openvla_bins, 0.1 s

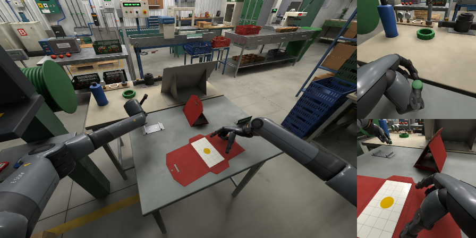R 218 126 687, -51 80 32, -41 -56 72, 71, tips 17 -13 122, 29 105 124, 6 44 74, -13 41 66. L -234 -33 850, 35 34 88, 85 29 -45, 9, tips 17 -27 108, 25 -61 109, 6 -44 70, -13 -40 62. Base. Camera 1394, 0 -75 -67

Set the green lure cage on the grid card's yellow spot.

128 128 128 128 128 128 189 128 128 128 128 128 128 128 128 128 128 128 128 142 132 118 128 130 130 15 128 128 128 128 128 128 128 128 127 128 128 127 128 128 128
